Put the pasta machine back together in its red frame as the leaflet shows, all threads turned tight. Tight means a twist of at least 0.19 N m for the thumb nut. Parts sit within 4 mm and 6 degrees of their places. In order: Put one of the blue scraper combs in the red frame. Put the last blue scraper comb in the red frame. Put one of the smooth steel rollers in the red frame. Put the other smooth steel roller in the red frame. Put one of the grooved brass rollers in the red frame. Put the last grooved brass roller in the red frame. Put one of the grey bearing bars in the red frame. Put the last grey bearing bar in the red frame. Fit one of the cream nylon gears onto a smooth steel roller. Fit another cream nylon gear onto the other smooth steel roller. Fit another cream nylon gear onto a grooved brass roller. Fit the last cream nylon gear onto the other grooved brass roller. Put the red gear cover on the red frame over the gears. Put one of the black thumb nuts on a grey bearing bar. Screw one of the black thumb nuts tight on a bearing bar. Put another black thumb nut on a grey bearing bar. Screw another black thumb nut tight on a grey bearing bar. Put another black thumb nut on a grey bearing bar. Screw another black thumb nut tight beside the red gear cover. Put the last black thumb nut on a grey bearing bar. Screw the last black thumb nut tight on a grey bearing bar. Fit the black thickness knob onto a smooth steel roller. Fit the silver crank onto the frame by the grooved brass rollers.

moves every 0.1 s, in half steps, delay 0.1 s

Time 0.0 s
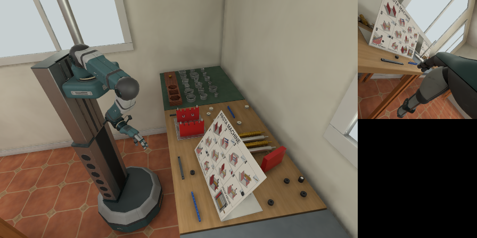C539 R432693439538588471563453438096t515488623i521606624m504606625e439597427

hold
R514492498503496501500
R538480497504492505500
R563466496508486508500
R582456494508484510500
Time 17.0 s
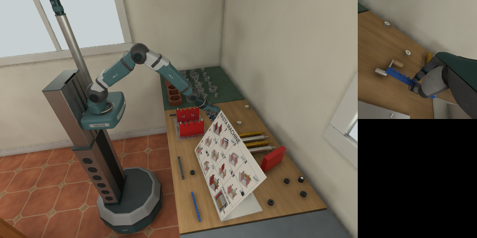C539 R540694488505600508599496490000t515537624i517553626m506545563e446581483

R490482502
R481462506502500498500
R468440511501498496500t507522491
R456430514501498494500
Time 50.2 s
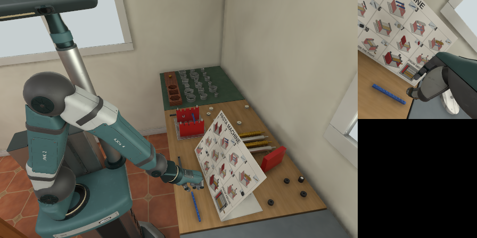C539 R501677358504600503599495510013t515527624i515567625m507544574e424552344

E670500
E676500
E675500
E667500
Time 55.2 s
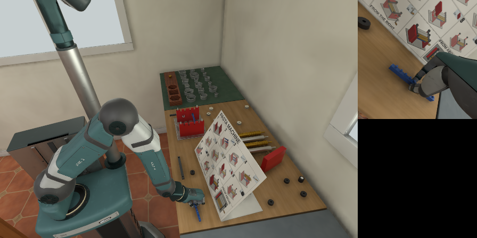C539 R502714360501600497598500520000t515537624i516555625m506544573e455575349

R500498500t503522491m500500497
R500488500m500500497
R500476500m500500497
R500464500
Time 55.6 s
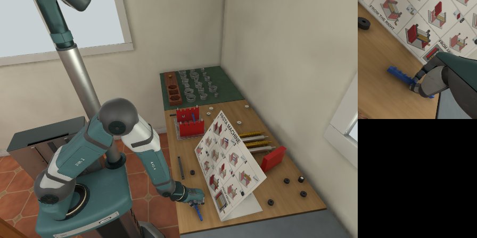C539 R502713360501600497598500520000t514538624i517554625m506544570e454574349

R498456499t504522491m500500497
R500454500
R500458500m500500497
R500474500
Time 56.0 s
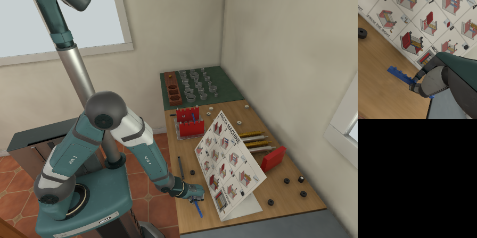C539 R502704360501600497598500520000t514538624i517554625m507544566e448568348

Rm500500497
R500500500
hold
hold
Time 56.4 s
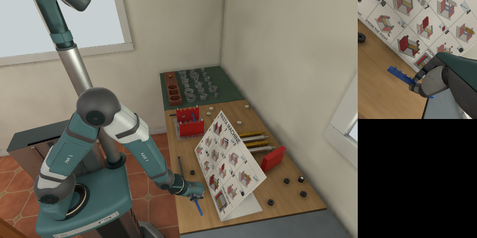C539 R502701360501600497598500520000t514538624i517554625m507544563e445565348

B496500499
B490500498
B482500497
B475500496
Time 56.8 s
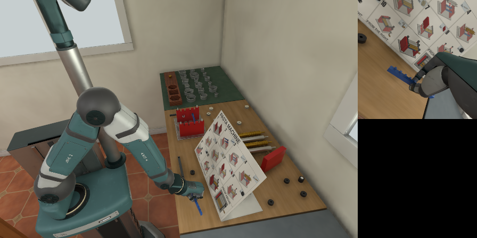C539 R502701361500600497598500519000t514538624i517554625m507544563e445565349

B468500495
B462500494
Rt505522491m500501500 B455500492
B450500491
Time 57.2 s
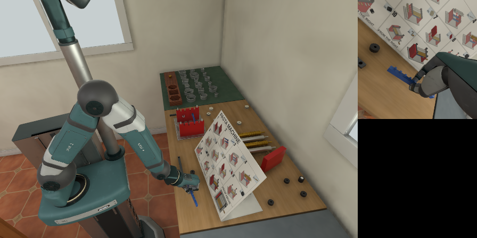C539 R498701372500600497598500518000t514538624i517554625m507544563e440565360

B444501490
B439501489
B435501490
B432501490
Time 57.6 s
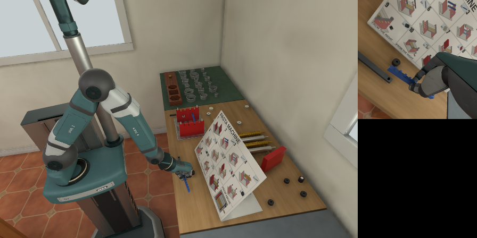C539 R491701390500600497599500515000t515538624i517554625m507545563e433565380

B429501488
B427501488
B426501488
B426501488
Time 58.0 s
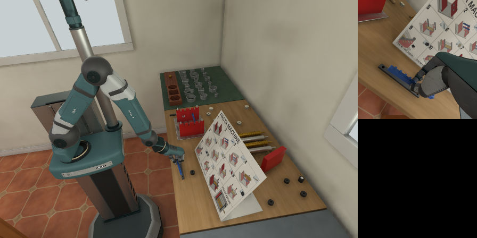C539 R481701418500600497599500511000t515538624i517554625m507545563e422565414

B426501488
B427501488
B428501488
B431500489
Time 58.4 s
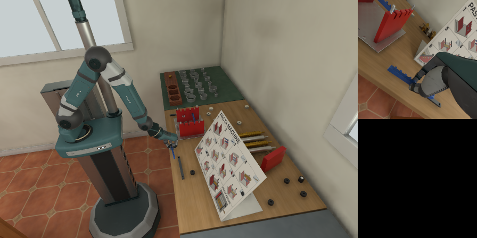C539 R474701441500600497600500508000t515538624i517554625m507545563e416565435

B434500490
B438500489
B443501489
Rt505523491i503480491 B447500490
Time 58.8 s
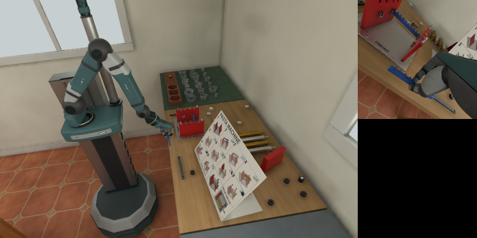C539 R468701465500600497600500505000t515538624i517554625m507545563e410565461

B454500493
B460500493
B466500493
B473500495
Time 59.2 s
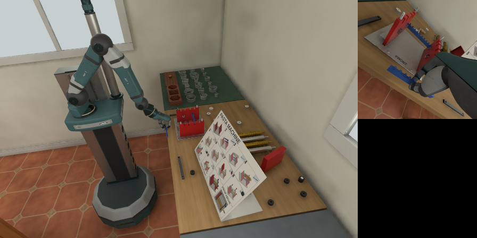C539 R464701482500600497600500503000t516539624i518555625m507545563e406565479

Rt505521491i502478490 B480500496
B488500497
hold
hold
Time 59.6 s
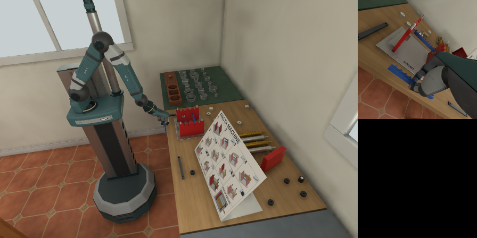C539 R462701489500600497600500501000t516539624i517555625m507545563e404565487

hold
hold
R499500502500500500500
hold
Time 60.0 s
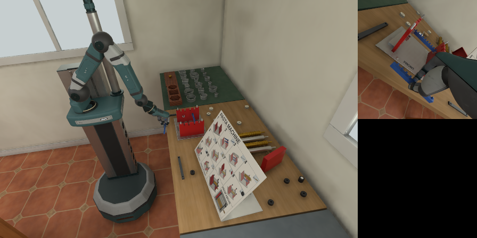C539 R462701489500600497600500501000t517539624i517555625m507545563e404565487

hold
R506478500
R512456503
R520432504501500498500
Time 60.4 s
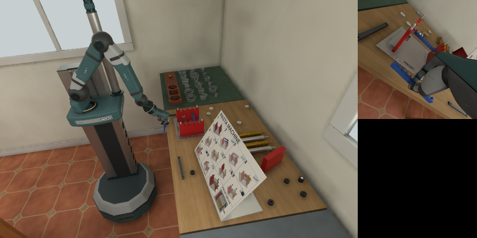C539 R463700489500600497600500501000t517539624i517555625m507545563e403565487

R526416504
R536406506
R548408509503500499500
R572436514503500497500
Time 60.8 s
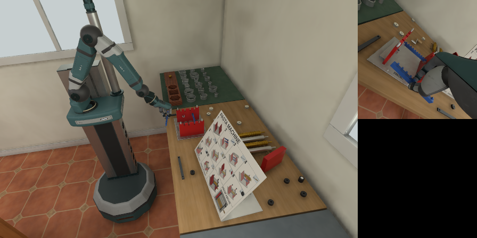C539 R469683490501600497600499502000t517539624i517555625m507545563e392557488

R591472520503500497500t503521491
R595514522503500497500
R583544519504500495500
R559554514
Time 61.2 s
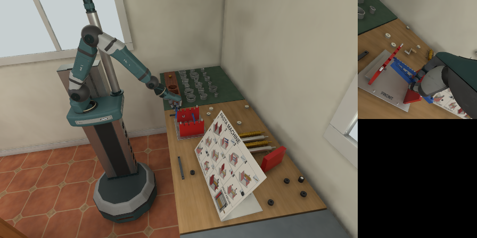C539 R486676494502600500600498501000t517539624i517555625m507545563e396559489

R539550510502500496500
R519530506
R506512502t502521491
hold
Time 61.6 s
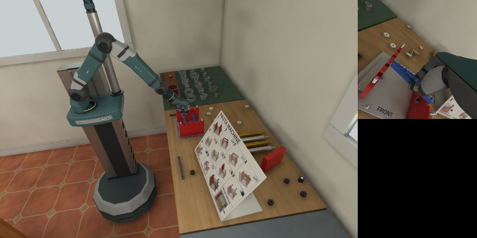C539 R495686496504600501600496501000t517539624i517555625m507545563e406568490

hold
hold
hold
R499500497
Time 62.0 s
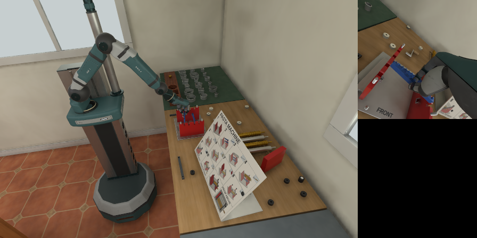C539 R495686496504600501600496501000t517539624i517555625m507545563e407568490

hold
hold
R500500500
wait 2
R500498500496496498500
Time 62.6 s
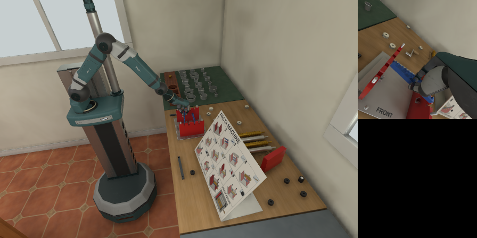C539 R495686496504600501600496501000t517539624i517555625m507545563e407568490

R499498502493490497500
R497498501489484495500
R497498501486482497500t502520491i504477489
R497496501488484497500
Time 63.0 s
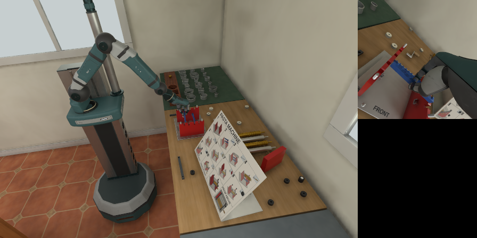C539 R495685496507600495599494510000t517539624i517555625m507545563e406568490

R499498502491488496500
R499506502
R499514502498498499500
R499514502
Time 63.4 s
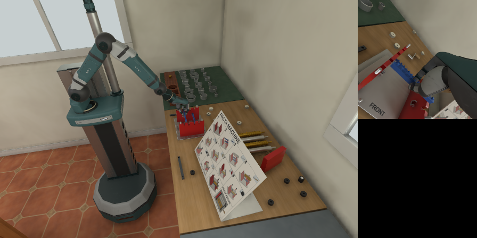C539 R495686496509599490598492517000t516538624i516555625m507545563e406568491

R499508502
R497504501
R497504501
R500506500
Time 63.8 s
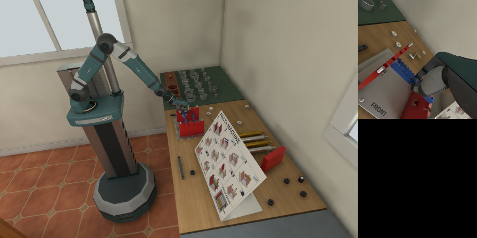C539 R495688496509599490598492517000t516538624i516555625m507545563e407569491

R501504498
Rt501520492
hold
hold
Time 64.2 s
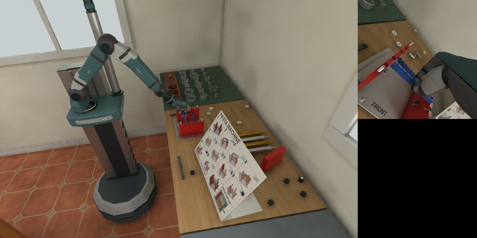C539 R495689496509599490598493517000t516538624i516555625m507545563e408569491

R498512499
R497524501499498502500
R497530501497498501500
R497528501
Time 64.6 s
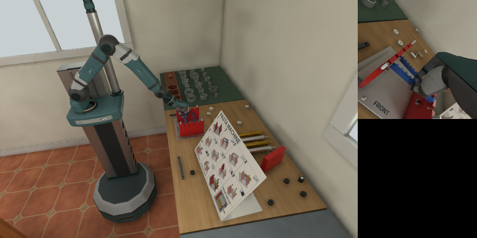C539 R495692496509599489598493518000t516538624i516555625m507545563e409570491

R497524501
R500522500
R504514500
R504506500
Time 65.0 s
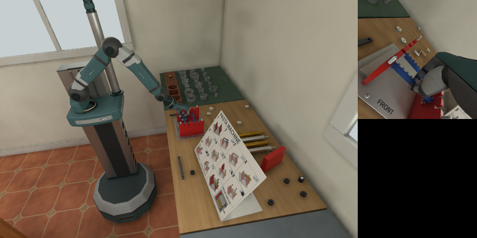C539 R495697496509599489598493518000t516538624i516555625m507545563e413574491

R502504501
R502506501
R500508500
R496510498
